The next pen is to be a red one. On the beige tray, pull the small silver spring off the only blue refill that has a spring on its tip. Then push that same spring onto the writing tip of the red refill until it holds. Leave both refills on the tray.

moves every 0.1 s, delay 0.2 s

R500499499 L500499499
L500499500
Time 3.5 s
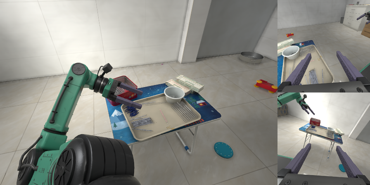C537 R593586263461528588587481545080e568596161 L505587355592539494496493400080e440590290

L500501502501499500500
L500504506502497501500
L501507511502496502500
L502511516503495503500
L502514520505493503500e506506501
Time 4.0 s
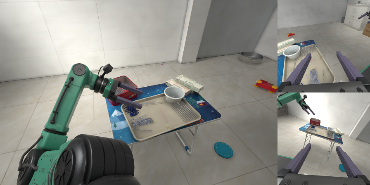C537 R593586263461528588587481545080e568596161 L505588356592539496498495400080e440591289

L501516524507491504500e507508501
L501518528509490506500e506506501
L501520531510489507500e507506502
L500521534512489508500e508507502
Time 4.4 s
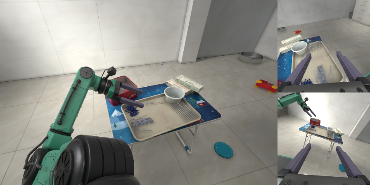C537 R593586263461528588587481545080e568596161 L506594365590544508508501400080e442592291

L499520536514489510500e509507502
L498517538517489511500e510508502
L497513539521489512500e510508502
L496508541524490514500e511508502
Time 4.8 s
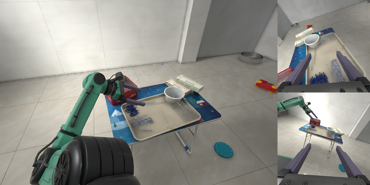C537 R593586263461528588587481545080e568595161 L506603378582550526520517404080e446595292

L495500543529492517500e511507505
L493489546534494521500e511505506
L490477547540496526500e510503508
L490464544545499532500e509502509
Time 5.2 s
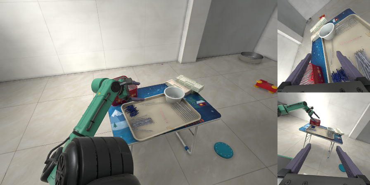C537 R593586263461528588587481545080e568596161 L504608396566552554526551418080e450598294

L495453538549501537500
L504445529551503541500
L517440518552505545500
L530440505553507550500
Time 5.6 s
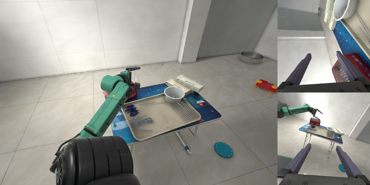C537 R593586263461528588587481545080e568596161 L501597416545533583495594465080e454599299

L540442494556508556500
L545450488560508562500
L543464485560507564500
L537481485558505563500
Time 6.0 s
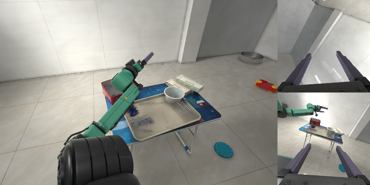C537 R593586263461528588587481545080e568596161 L512569422547491588426551545080e457597305

L532495485555506561500
L528508486552507559500e499482516
L523520487550509556500e502484515
L517531489547512553500e501483515
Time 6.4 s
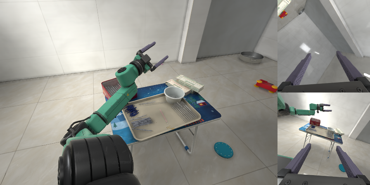C537 R593586263461528588587481545080e568596161 L530560416572480567441432543080e457590312

L509537490543515551500e500481514
L500542491538517548500e501481513
L492544493534519545500e501481512
L485543494529521541500e502482511
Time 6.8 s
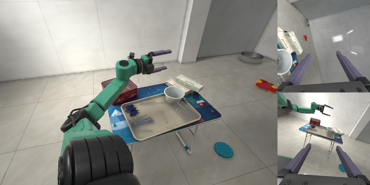C537 R593586263461528588587481545080e568596161 L538573411588508547519404481080e457583318

L478541494524521538500e502483510
L473537494520521535500e502484508
L471532494516521531500e503485508
L470526494512520527500e503486507
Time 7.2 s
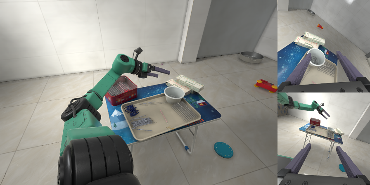C537 R593586263461528588587481545080e568596161 L531592409582547532555449433080e458576323

L470522494509518524500e502487506
L471517494506516520500e502488505
L474513494504514517500e503491504
L478509495503512514500e503493503
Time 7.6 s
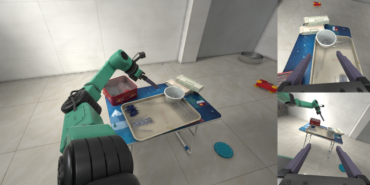C537 R593586263461528588587481545080e568596161 L518605406565573521544487411080e459570325

L483506496502509510500
L488504496501506507500
L493502497500503504500
L497500499500501502500
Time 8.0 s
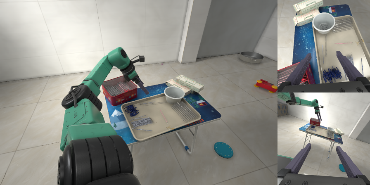C537 R593586263461528588587481545080e568596161 L509610404551585514528499404080e459567327

L499498499
hold
hold
L500499499
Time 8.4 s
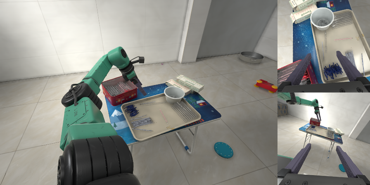C537 R593586263461528588587481545080e568596161 L507611404548587513526500403080e459566327

hold
L500500499
L499503500
L499509501500500500460
L498517501500500500460
L497523502500500500460
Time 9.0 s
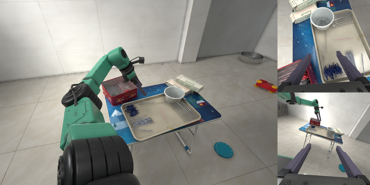C537 R593586263461528588587481545080e568596161 L507612404548587513526500403080e460566327

L497525502500500499473
L498522502
L499515501
L499507500
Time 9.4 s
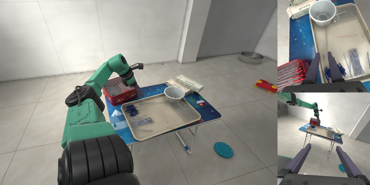C537 R593586263461528588587481545080e568596161 L506622405548587512526499403020e462569327

hold
hold
L500499499
hold
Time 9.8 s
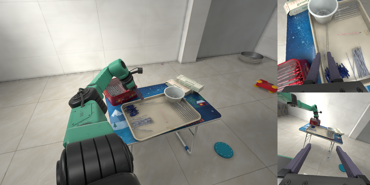C537 R593586263461528588587481545080e568596161 L505626406549586512526499403020e463570327

L500500499501500500489
L500502499
L501505499500499500500
L502509500
L502513500
